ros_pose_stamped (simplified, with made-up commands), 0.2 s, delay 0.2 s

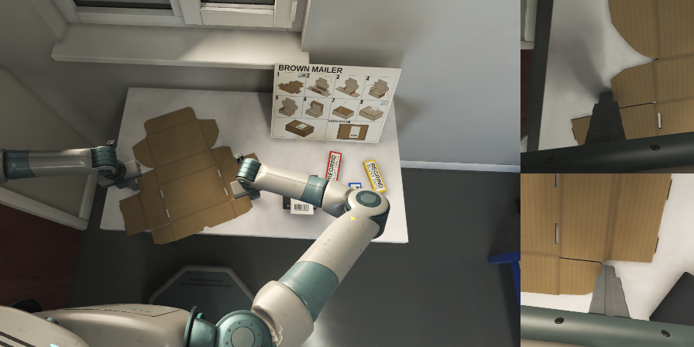R 496 -226 812, 1 0 -100, 37 -93 1, 0. L 513 208 812, 0 0 -100, 37 -93 0, 0. Base. Camera 177 -262 1969, 33 1 -94, 4 -100 0
right_pose: {position: {x: 0.4960, y: -0.2256, z: 0.8122}, orientation: {x: 0.982, y: 0.190, z: 0.004, w: 0.003}}
right_gripper: {position: 0.0000}
left_pose: {position: {x: 0.5128, y: 0.2082, z: 0.8120}, orientation: {x: -0.982, y: -0.190, z: 0.000, w: 0.000}}
left_gripper: {position: 0.0000}
base: {forward: 0.0000, left: 0.0000, turn_left: 0.000}

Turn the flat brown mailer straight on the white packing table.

right_pose: {position: {x: 0.4190, y: -0.1643, z: 0.8113}, orientation: {x: 0.998, y: 0.059, z: 0.001, w: 0.001}}
right_gripper: {position: 0.0002}
left_pose: {position: {x: 0.5491, y: 0.2494, z: 0.8112}, orientation: {x: -0.998, y: -0.058, z: -0.001, w: -0.001}}
left_gripper: {position: 0.0004}
base: {forward: 0.0001, left: -0.0002, turn_left: 0.000}
